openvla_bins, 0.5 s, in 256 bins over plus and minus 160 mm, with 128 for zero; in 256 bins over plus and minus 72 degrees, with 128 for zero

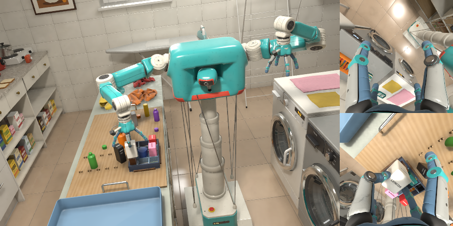R -196 145 1481, 12 88 47, -15 -45 88, 36, tips 0 -25 123, 78 0 120, 0 25 123, -81 0 119. L 542 -215 1468, 12 87 48, -99 13 1, 126, tips 0 73 123, 73 0 123, 0 -73 123, -73 0 123. Base. Camera 996, -12 -87 -47

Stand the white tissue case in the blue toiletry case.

158 126 153 128 135 132 44 128 128 128 127 128 129 128 128 128 132 128 130 128 128 128 128 128 128 255 128 128 128 128 128 128 128 128 128 128 128 128 128 128 128
